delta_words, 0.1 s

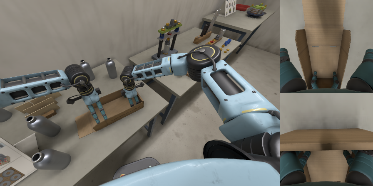R -57 558 374, -1 100 0, 49 0 -87, 91, tips 18 -53 130, 19 55 130, -19 55 131, -19 -52 131. L -226 480 283, 1 100 0, -50 0 87, 112, tips 19 94 113, 19 -94 113, -19 -95 113, -19 94 113. Base. Camera 573, 0 79 62, 100 0 0

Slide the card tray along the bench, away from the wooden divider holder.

R right 29 down 13 away 20 tipaway 0 close 30t500512501i500481501m500482501r500517501 L down 1 away 2 tipaway 0t500501499i500499499m500500500r500502498
